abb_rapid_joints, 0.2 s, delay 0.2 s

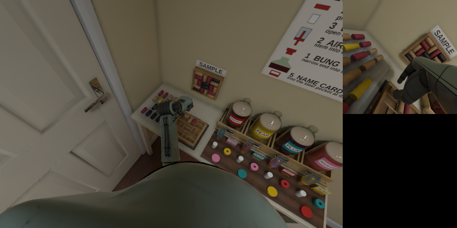R joints -26 10 105 -33 -78 27, 630 147 61, 16 -21 -96, 97 -12 19, 11, tips 19 35 149, 21 77 150, 8 53 89, -13 48 79. Torso joints 552. Base. Head 21 55. Camera 97 26 802, 54 21 -82, 36 -93 0
MoveAbsJ [-26.1,10.1,104.8,-32.9,-77.7,26.9], vmax, fine, tool0;
g_MoveTo 10.7;
Set_thumb [19.3,35.0,148.6];
Set_index [20.5,76.9,150.2];
Set_middle [8.3,52.7,88.9];
Set_ring [-13.5,48.1,79.2];
Set_torso [552.3];
Set_base [0.0,0.0,0.0];
Set_head [21.3,54.9];

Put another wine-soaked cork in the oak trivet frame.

MoveAbsJ [-24.1,17.5,98.4,-13.9,-73.1,-0.5], vmax, fine, tool0;
g_MoveTo 10.4;
Set_thumb [19.4,34.9,148.7];
Set_index [20.3,75.9,149.7];
Set_middle [8.2,52.8,89.6];
Set_ring [-13.5,48.1,79.4];
Set_base [0.1,0.0,0.0];
